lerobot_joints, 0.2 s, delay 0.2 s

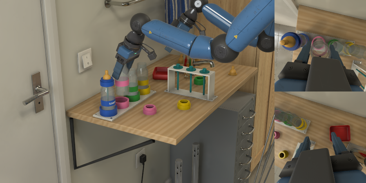R joints 10 3 119 11 -88 -17, 545 -250 175, 57 10 -82, 18 -98 0, 65. L joints -15 32 75 2 -82 -4, 686 42 147, 39 -14 -91, -33 -94 0, 55. Torso joints 800. Base. Camera 260 1647 731, 20 -91 -37, -98 -21 -2
{"right_j1.pos": 9.6, "right_j2.pos": 2.5, "right_j3.pos": 119.1, "right_j4.pos": 11.3, "right_j5.pos": -88.2, "right_j6.pos": -17.0, "right_grip.pos": 70, "left_j1.pos": -15.4, "left_j2.pos": 31.6, "left_j3.pos": 75.2, "left_j4.pos": 1.7, "left_j5.pos": -82.1, "left_j6.pos": -3.9, "left_grip.pos": 58, "t1.pos": 799.7, "forward.pos": 0.0, "left.pos": 0.0, "turn_left.pos": 0.0}

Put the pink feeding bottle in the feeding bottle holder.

{"right_j1.pos": 9.7, "right_j2.pos": 2.6, "right_j3.pos": 119.0, "right_j4.pos": 11.4, "right_j5.pos": -88.2, "right_j6.pos": -17.0, "right_grip.pos": 70, "left_j1.pos": -15.4, "left_j2.pos": 33.0, "left_j3.pos": 70.1, "left_j4.pos": 2.0, "left_j5.pos": -78.1, "left_j6.pos": -4.4, "left_grip.pos": 55, "t1.pos": 799.7, "forward.pos": 0.0, "left.pos": 0.0, "turn_left.pos": 0.0}
